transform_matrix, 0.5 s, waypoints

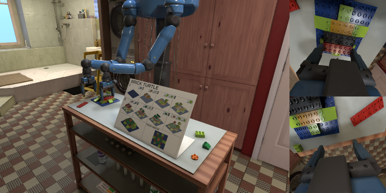R 538 -241 74, 0 0 -100, 100 -8 0, 94. L 483 -80 57, 0 0 -100, -100 8 0, 89. Base. Camera 1271 968 554, -71 -60 -36, -65 76 0
right matrix: 0.082 0.997 -0.005 0.538 0.997 -0.082 -0.003 -0.241 -0.003 -0.005 -1.000 0.074; gripper: 0.094
left matrix: -0.080 -0.997 0.002 0.483 -0.997 0.080 0.002 -0.080 -0.002 -0.002 -1.000 0.057; gripper: 0.089
base: 0.000 0.000 0.000

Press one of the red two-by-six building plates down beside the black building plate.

right matrix: 0.082 0.997 -0.005 0.538 0.997 -0.082 -0.003 -0.240 -0.003 -0.005 -1.000 0.073
left matrix: -0.080 -0.997 0.002 0.481 -0.997 0.080 0.002 -0.077 -0.002 -0.002 -1.000 0.034; gripper: 0.078
